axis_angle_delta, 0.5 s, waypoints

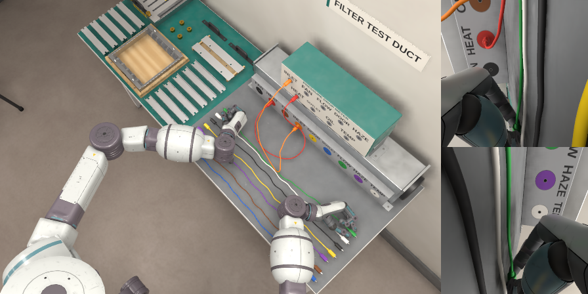R 962 -358 15, 4 -88 -48, 100 0 8, 0, tips 20 43 153, 24 72 155, 9 54 90. L 965 329 14, 15 86 -49, -99 12 -9, 0, tips 20 -44 153, 24 -73 155, 9 -54 88. Base. Camera 546 -370 1479, 18 37 -91, 75 -65 -12

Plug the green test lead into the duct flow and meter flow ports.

right position: 0.0 0.0 -0.1; rotation: 0.38 0.92 -0.08 0.2; thumb: 0.3 2.1 -0.7; index: 0.4 -2.3 -0.9; middle: 0.0 0.0 -0.7
left position: 0.0 -0.1 0.0; rotation: -0.02 0.66 -0.75 0.6; gripper: 0.0; thumb: 0.4 -2.2 -0.8; index: 0.4 2.2 -0.9; middle: 0.0 0.0 -0.7
base: 0.0 0.0 0.0
